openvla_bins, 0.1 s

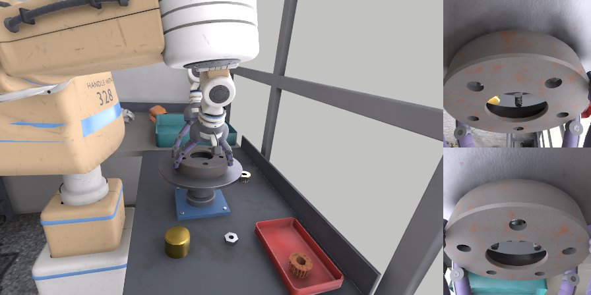R -48 42 612, -16 71 69, -97 2 -25, 126, tips 0 -74 146, 0 75 146. L -64 16 675, 2 100 2, 97 -2 25, 126, tips 0 74 146, 0 -77 145. Base. Camera 427, 8 -92 -38

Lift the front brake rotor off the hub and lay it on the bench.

125 118 131 128 130 128 239 128 128 128 128 128 128 125 118 131 128 130 129 243 128 128 128 128 128 128 128 128 128
